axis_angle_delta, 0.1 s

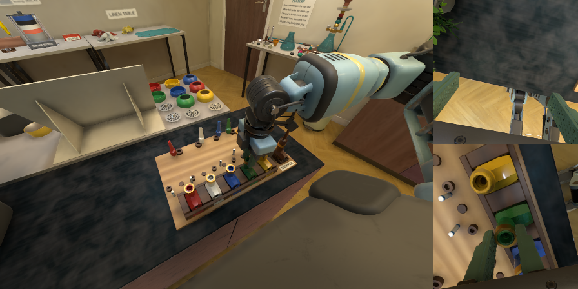R 408 -254 100, 0 0 -100, -98 18 0, 25. L 437 272 262, 0 0 -100, 0 -100 0, 110. Base. Head -29 48. Camera 222 -38 463, 59 -32 -74, -48 -88 0

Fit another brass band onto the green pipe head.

right position: 0.0 -0.1 -0.1; gripper: 3.6
left position: 0.0 0.0 0.0
base: 0.0 0.0 0.0
